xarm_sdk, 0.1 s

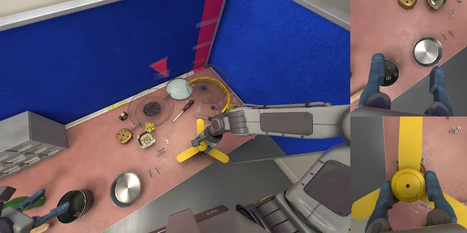R 281 -163 172, -15 28 -95, 89 45 0, 49. L 240 342 307, 36 -22 -91, -62 -78 -5, 72. Base. Head -17 66. Camera 217 -17 715, 39 -12 -91, -29 -96 0
right.set_servo_cartesian([280.8, -162.7, 172.3, -179.7, -18.7, 116.9])
right.set_gripper_position(574)
left.set_servo_cartesian([240.4, 341.8, 306.7, -176.6, -24.6, -39.9])
left.set_gripper_position(850)
base.move(0.0, 0.0, 0.0)
head.move(-16.7, 65.8)

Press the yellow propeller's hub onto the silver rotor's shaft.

right.set_servo_cartesian([278.9, -159.0, 170.7, -179.5, -12.0, 116.8])
right.set_gripper_position(468)
left.set_servo_cartesian([240.4, 341.8, 306.6, -176.7, -24.6, -39.9])
